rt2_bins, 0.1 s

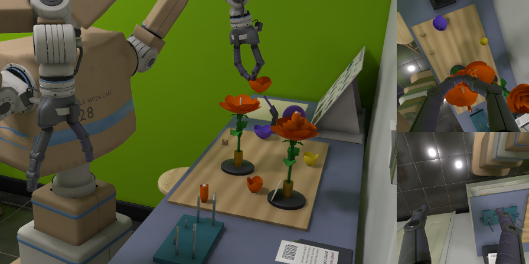R 332 -364 235, 0 0 -100, 0 100 0, 126, tips 0 -74 146, 0 74 147. L 404 317 282, 19 16 -97, 97 -17 16, 0, tips 0 8 146, 0 -6 146. Base. Camera 963 -981 651, -45 81 -36, 87 50 4

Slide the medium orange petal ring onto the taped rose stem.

0 128 128 128 128 128 128 0 128 128 128 128 128 128 127 126 128 128 128 128 255 128 128 128 128 128 128 128 128 128
